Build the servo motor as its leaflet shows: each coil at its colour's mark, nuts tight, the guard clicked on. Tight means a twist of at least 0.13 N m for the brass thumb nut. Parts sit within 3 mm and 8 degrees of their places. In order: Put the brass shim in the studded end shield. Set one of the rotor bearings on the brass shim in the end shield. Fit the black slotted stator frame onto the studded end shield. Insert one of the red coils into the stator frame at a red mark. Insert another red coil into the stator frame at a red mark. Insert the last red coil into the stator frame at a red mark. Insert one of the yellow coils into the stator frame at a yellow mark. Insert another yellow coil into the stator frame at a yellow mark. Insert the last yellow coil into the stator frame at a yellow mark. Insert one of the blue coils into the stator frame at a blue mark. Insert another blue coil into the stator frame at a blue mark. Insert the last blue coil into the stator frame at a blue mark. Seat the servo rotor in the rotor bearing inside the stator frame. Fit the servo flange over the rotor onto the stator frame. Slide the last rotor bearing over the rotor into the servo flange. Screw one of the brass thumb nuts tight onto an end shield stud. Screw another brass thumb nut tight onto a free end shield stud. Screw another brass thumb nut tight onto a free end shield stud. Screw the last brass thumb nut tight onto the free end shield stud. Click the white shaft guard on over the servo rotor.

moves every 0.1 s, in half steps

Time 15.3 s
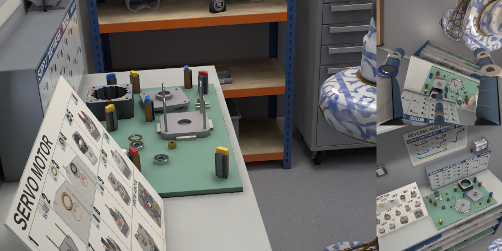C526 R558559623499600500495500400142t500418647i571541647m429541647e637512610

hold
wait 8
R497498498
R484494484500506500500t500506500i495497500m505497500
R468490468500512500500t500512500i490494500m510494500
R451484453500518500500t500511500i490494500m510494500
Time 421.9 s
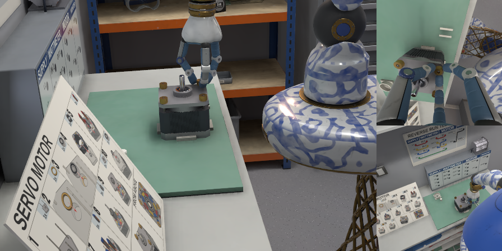C526 R501617557494600496594505466017t500483647i514508647m485509647e567503552

R501500498504512498500t500500499i495497499m505497499
R501500498501530498500i499499499m505497499
R501500498499554497500t500506498i495497498m504497498
R498500499497584498500t500511496i490496495m508495495
R498500499497606498500t500515494i485493492m512492492
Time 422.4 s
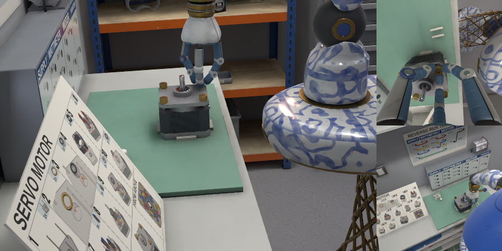C526 R501617557495600499579503439014t500483647i513506647m488507647e566503552

R498500499498616496500i485493491m513491492
R498500499496618495500
R498500499496618495500
R498500499498618496500
R497500501498620496500
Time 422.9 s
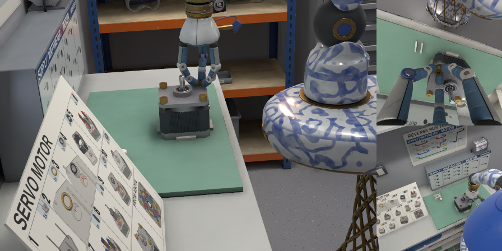C526 R500617557497600499484499401012t500485647i511506647m488507647e565503552

R497500501495620497500
R497500501495618497500
R499500502495618497500
R499500502498618496500
R499500502498618496500
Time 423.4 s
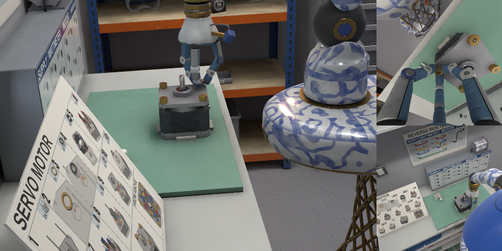C526 R500617557498600498405497470012t500485647i512507647m489507647e564503552

R499500502497620498500
R501500503495620497500
R501500503495618497500
R501500503498618496500m512490492
R502498501498618496500
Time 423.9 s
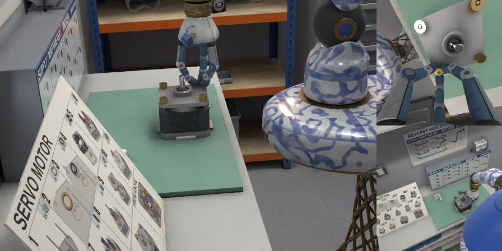C526 R500618557497600496439501579012t500485647i512507647m489507646e564503552

R503500502497618498500
R503500502497618498500
R503498499495618497500
R503498499496618495500
R503498499498620496500
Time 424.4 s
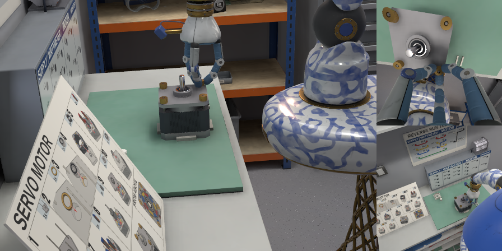C526 R500618557495600495532506594012t500485647i512506647m489507646e566503552

R503500499498620496500
R503500499497614498500
R503498499497594498500
R501498498498568496500
R501500498499538497500
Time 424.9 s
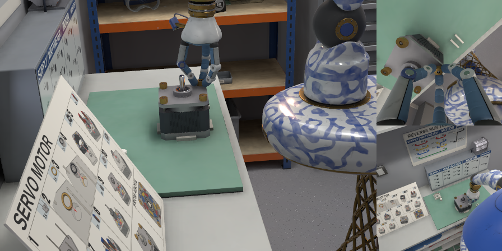C526 R501618557494600497597507525012t500485647i512506646m489507646e566503552

hold
Rt500511495i488493494m509492495
Rt500510495i489494494m508492495
Rt500508496i491495495m506494496
R502498501496496502500t500503499i497498499m502498499
R502498501495492504500t500499500i500501500m500501500
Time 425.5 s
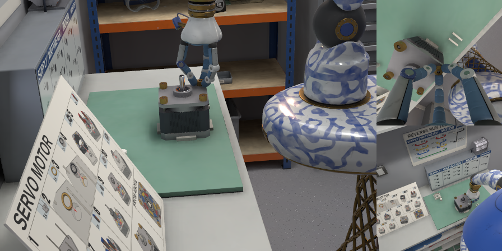C526 R501618557494600497599506515013t500484647i512506647m488507646e567503552

R500498500t500499500i501501500m499501500
R500498500499492502500t500499499i502501499m499501499
R498498499502472501500t500498499i502501499m498501499
R497496501503446502500t500497500i503502500m497502500
R497498501504416505500t500497500
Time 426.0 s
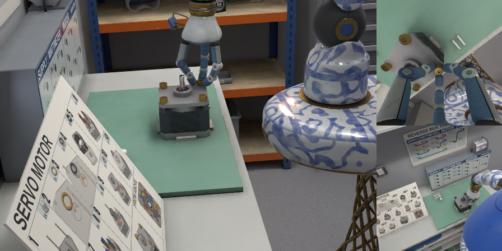C526 R501617557493600495594508532018t500481647i514508646m486508646e567503552

R500500500504394505500t500499500
R502500501506386506500
R499498502508382507500t500501500m499500500
R499498502508382507500
R500500500506382506500
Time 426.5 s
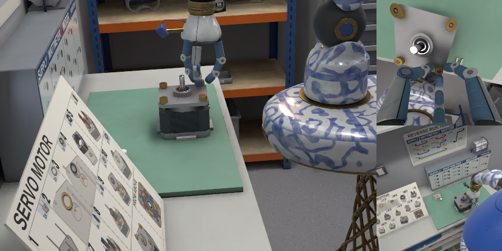C526 R500617557494600495513506599023t500480647i516509647m484509646e567503552

R500500500506382506500
R498500499505382507500
R498500499505382507500
R500500500506382506500
R500500500506382506500
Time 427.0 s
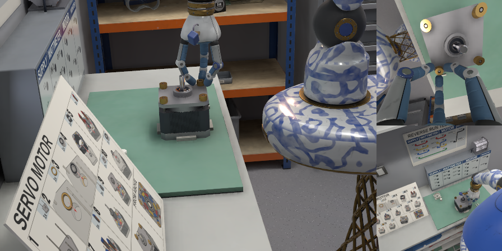C526 R500617557494600494424499565023t500480647i516509647m483509646e566503553

R498500499508382507500
R498500499508382507500
R500498500506382506500
R500498500506382506500
R500500500506382506500
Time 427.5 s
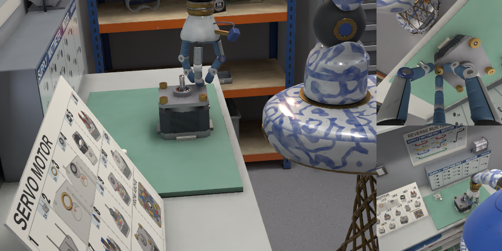C526 R500617557494600495408493462023t500480647i516509647m483509646e566503552

R501500498506382506500
R500500500507380508500
R502500501507380508500
R503500499506382506500
R501500498506382506500
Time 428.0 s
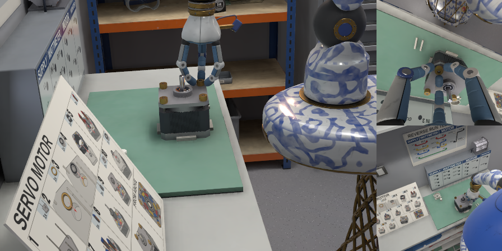C526 R500617557494600495493495400023t500480647i516509647m483509646e567503552

R500500500508382507500
R502500501508382507500
R502500501506386506500
R499500502504404505500
R499502502504430505500
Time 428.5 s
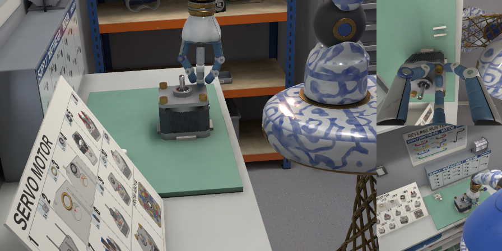C526 R500617557494600495588503452023t500480647i516509647m483509646e567503553

R500502500502462504500
hold
R502500501500498500500
hold
hold
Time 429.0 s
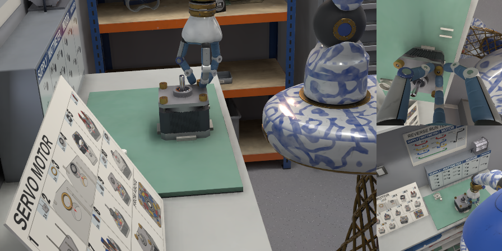C526 R501617557493600495595505468023t500480647i516509647m483509646e567503553

R501500498500504500500t500504500i497499500m502499500
R499500497503508499500t500506500i495498500m504498500
R499500497504508498500t500506500i495497500
R500500500504512498500t500501499i495497500m504498500
R501500498501530498500i500499499m504498500
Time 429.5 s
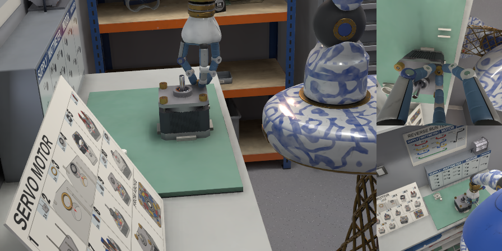C526 R500617557494600498591505459015t500483647i513507648m487508647e567503552

R501500498499554497500t500503499i498499499m501499500
R499500497498582496500t500509497i492496496m505497497
R498500499496606495500t500513495i487494493m509494494
R498500499496616495500t500515493i484492491m512492492
R498500499498618496500
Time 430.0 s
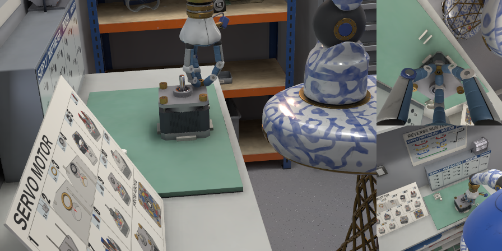C526 R500618557496600499527500404012t500485647i512507647m488507646e565503552

R498498499498618496500t500513494
R498498499497620498500
R498500499495620497500i486491492
R497500501495618497500
R497500501496618495500
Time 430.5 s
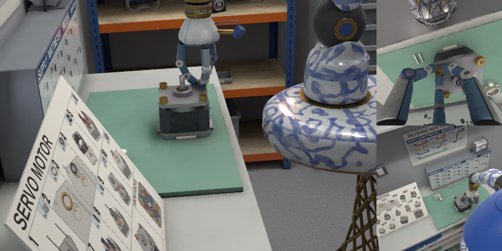C526 R500618557497600499434497425012t500485647i512507647m488507646e564503552

R499498502496618495500
R499500502496618495500
R499500502498620496500
R499498502498620496500
R501498503497618498500
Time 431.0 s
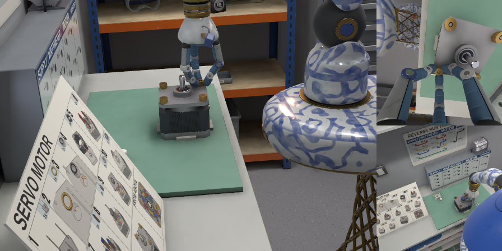C526 R500618557498600497407500536012t500485647i512507647m488507646e563503552

R501500503497618498500
R502500501495618497500
R502498501496618495500
R502498501498618496500
R502500501498618496500
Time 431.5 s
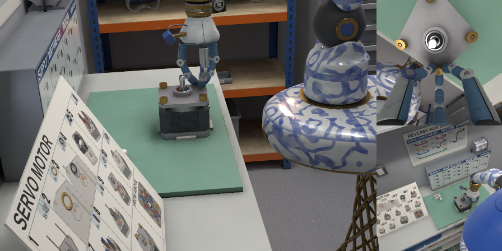C526 R500618557496600496489504599012t500485647i512507647m488507646e564503552

R503498499497620498500
R503498499495620497500
R503498499496618495500
R503498499496618495500
R501498498498614496500
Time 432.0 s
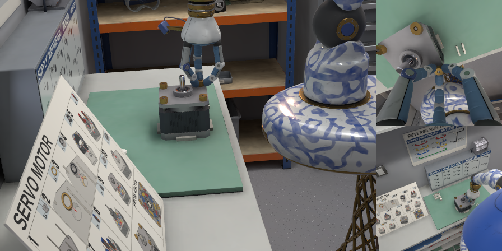C526 R500618557495600496577507563012t500485647i512507647m489507646e566503552

R501498498498594496500
R501500498499568497500
R501498498498538499500
Rm511491493
R500500500500502500500
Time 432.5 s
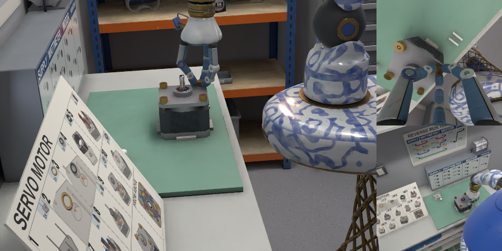C526 R501618557494600497599506514012t500485647i512507647m488507646e566503552

Rt500511495i488493493m509492495
Rt500510496i490494495m507494496
Rt500507497i492495496m505496497
R500498500496496502500t500503499i497498499m502498499
R500498500495492504500t500499500i501500500m500500499
Ri501500500m499500500
